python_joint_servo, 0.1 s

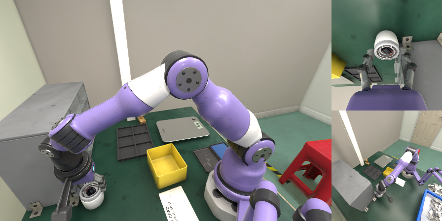R joints -39 39 84 22 54 70, 342 190 53, 15 -17 -97, 76 65 0, 53. Camera 43 320 434, 41 -78 -48, -88 -47 0
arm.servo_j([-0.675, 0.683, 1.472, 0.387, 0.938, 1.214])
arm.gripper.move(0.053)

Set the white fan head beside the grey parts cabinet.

arm.servo_j([-0.670, 0.660, 1.515, 0.359, 0.896, 1.124])
arm.gripper.move(0.040)
